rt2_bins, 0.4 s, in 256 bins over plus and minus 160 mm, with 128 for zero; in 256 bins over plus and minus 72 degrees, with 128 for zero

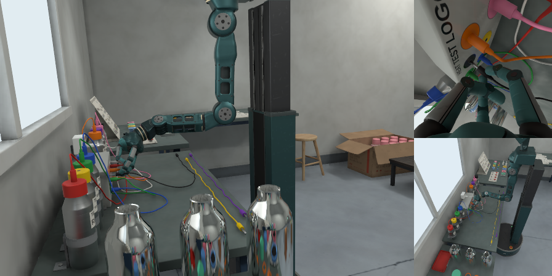R 508 41 97, 46 50 -73, -89 27 -37, 21, tips 0 29 106, 12 7 152, -11 7 152. Base. Camera 497 1277 447, -25 -95 -20, -96 26 -5

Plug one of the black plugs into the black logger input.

0 135 127 129 128 128 128 245 128 128 128 128 128 128 128 128 128 128 128 128
